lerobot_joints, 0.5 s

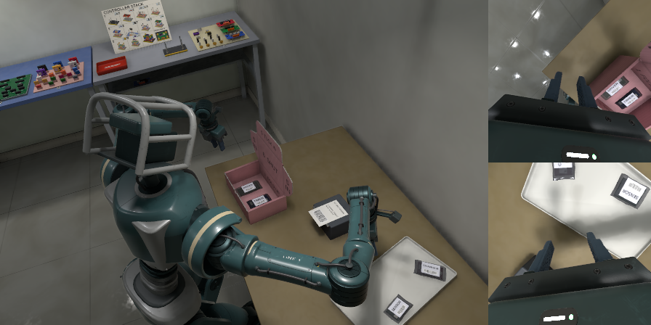R joints 98 72 -107 102 75 -81 89, 458 -433 101, 13 -23 -97, -83 -56 2, 64. L joints 92 62 -93 112 83 -84 57, 453 282 135, 15 2 -99, 11 -99 -1, 30. Torso joints 365. Base. Camera -228 -723 1113, 46 58 -67, 70 -70 -12
{"right_j1.pos": 98.5, "right_j2.pos": 71.6, "right_j3.pos": -107.2, "right_j4.pos": 102.2, "right_j5.pos": 75.3, "right_j6.pos": -81.1, "right_j7.pos": 88.6, "right_grip.pos": 58, "left_j1.pos": 92.5, "left_j2.pos": 62.1, "left_j3.pos": -92.9, "left_j4.pos": 112.0, "left_j5.pos": 83.1, "left_j6.pos": -84.2, "left_j7.pos": 56.6, "left_grip.pos": 27, "t1.pos": 364.8, "forward.pos": 0.0, "left.pos": 0.0, "turn_left.pos": 0.0}

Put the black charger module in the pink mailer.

{"right_j1.pos": 95.8, "right_j2.pos": 66.8, "right_j3.pos": -107.7, "right_j4.pos": 77.3, "right_j5.pos": 75.6, "right_j6.pos": -74.3, "right_j7.pos": 79.7, "right_grip.pos": 58, "left_j1.pos": 92.3, "left_j2.pos": 62.1, "left_j3.pos": -93.0, "left_j4.pos": 112.0, "left_j5.pos": 83.0, "left_j6.pos": -84.0, "left_j7.pos": 56.6, "left_grip.pos": 27, "t1.pos": 366.3, "forward.pos": 0.0, "left.pos": 0.2, "turn_left.pos": 0.0}
